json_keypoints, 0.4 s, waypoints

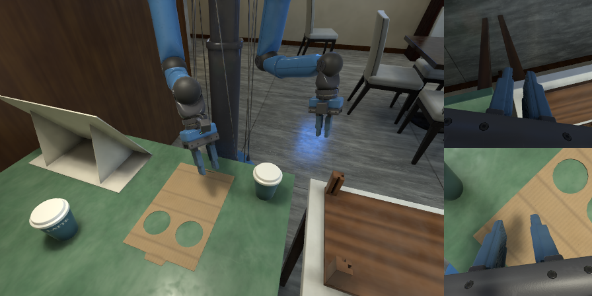R 557 -18 106, 42 25 -87, 62 -79 7, 35. L 367 366 101, 30 9 -95, 54 81 24, 17. Base. Camera 997 55 557, -76 -5 -65, -6 100 -2
{"right": {"points": [507.4, -47.6, 211.0, 540.5, 3.8, 104.2, 574.1, -39.1, 108.0]}, "left": {"points": [331.3, 355.6, 215.0, 376.9, 381.2, 105.4, 356.7, 351.1, 96.3]}, "base": [0.0, 0.0, 0.000]}

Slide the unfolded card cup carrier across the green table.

{"right": {"points": [545.5, -59.3, 201.1, 579.3, -7.9, 94.6, 612.5, -50.3, 98.3]}, "left": {"points": [326.5, 286.4, 201.8, 362.7, 285.3, 86.9, 363.2, 265.4, 89.0]}, "base": [0.1, 0.2, 0.000]}
